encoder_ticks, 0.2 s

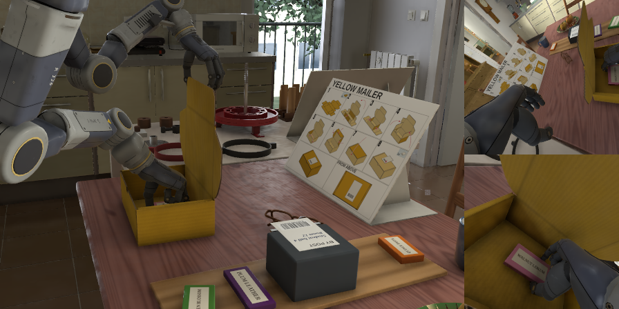R joints 36 -21 -76 82 -56 -60 70, 315 27 769, 0 0 -100, 97 -23 0, 30, tips 16 15 124, 15 75 125, 6 45 63, -10 43 56, -22 42 51. L joints 24 39 -5 80 39 -106 -64, 522 260 1005, -2 3 -100, -50 87 3, 47, tips 15 -16 124, 21 -78 125, 4 -78 125, -13 -78 122, -28 -80 110. Torso joints 683. Base. Camera -99 -899 1219, 51 81 -30, 85 -53 1
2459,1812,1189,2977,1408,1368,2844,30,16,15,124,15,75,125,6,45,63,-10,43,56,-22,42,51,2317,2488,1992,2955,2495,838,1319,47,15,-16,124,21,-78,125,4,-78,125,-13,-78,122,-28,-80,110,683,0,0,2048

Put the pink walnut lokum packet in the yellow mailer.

2458,1811,1189,2978,1408,1368,2843,31,16,14,124,15,77,125,6,45,63,-10,43,56,-21,42,51,2317,2488,1992,2955,2495,838,1319,47,15,-16,124,21,-77,126,4,-78,125,-13,-78,122,-28,-80,110,683,0,0,2048
